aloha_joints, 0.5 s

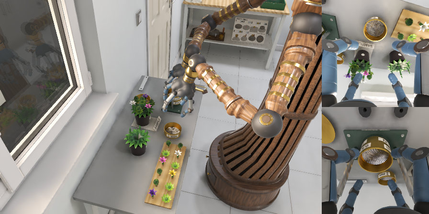R joints 35 52 -102 110 33 -93 42, 594 -28 121, 29 -6 -96, 80 56 21, 108, tips 0 -64 178, 64 0 178, 0 63 178, -63 -1 178. L joints 69 57 -102 126 40 -90 12, 600 250 210, 33 1 -95, -69 69 -23, 114, tips 0 67 179, 67 0 179, 0 -67 178, -67 0 179. Torso joints 460. Camera 617 1286 1098, 4 -75 -66, -100 -6 2
[1.202, 0.994, -1.774, 2.194, 0.701, -1.574, 0.214, 0.58, 0.000, 0.067, 0.179, 0.067, 0.000, 0.179, 0.000, -0.067, 0.178, -0.067, 0.000, 0.179, 0.619, 0.908, -1.776, 1.917, 0.583, -1.617, 0.741, 0.55, 0.000, -0.064, 0.178, 0.064, 0.000, 0.178, 0.000, 0.063, 0.178, -0.063, -0.001, 0.178, 0.460]

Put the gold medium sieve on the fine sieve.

[1.231, 0.913, -1.915, 2.046, 0.584, -1.434, 0.198, 0.58, 0.000, 0.067, 0.179, 0.068, 0.000, 0.179, 0.000, -0.067, 0.179, -0.067, 0.000, 0.179, 0.637, 1.011, -1.626, 2.074, 0.741, -1.786, 0.737, 0.56, 0.000, -0.065, 0.178, 0.065, 0.000, 0.178, 0.000, 0.064, 0.178, -0.065, 0.000, 0.178, 0.459]
